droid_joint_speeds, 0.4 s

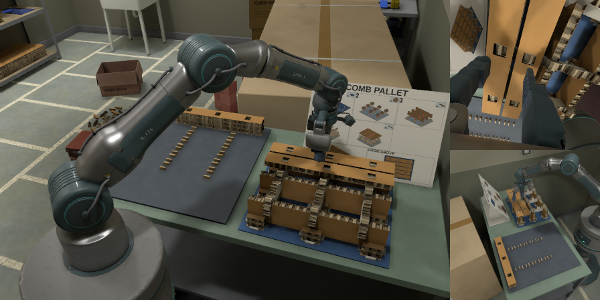R joints 51 49 69 0 62 -132, 466 -531 159, 0 0 -100, -99 16 0, 61. Torso joints 186. Base. Camera -500 -481 872, 79 20 -58, 22 -98 -5

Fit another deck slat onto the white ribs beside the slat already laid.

[-0.02, 0.08, 0.02, -0.01, -0.09, 0.02, 0.32, 0.000, 0.000, 0.000, 0.000]
